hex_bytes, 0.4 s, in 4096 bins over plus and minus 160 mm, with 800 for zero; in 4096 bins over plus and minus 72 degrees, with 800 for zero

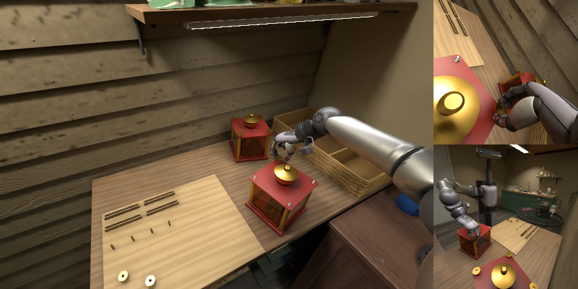R 212 436 493, 2 100 -2, -68 2 74, 19, tips 13 22 104, 20 54 106, 6 53 106, -8 34 55. Base. Camera 594, 0 61 79, 100 0 0

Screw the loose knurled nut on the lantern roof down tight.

816804817805805C98FB881186D7D77F17EC7EA7F47AF7E98008007D6800800800
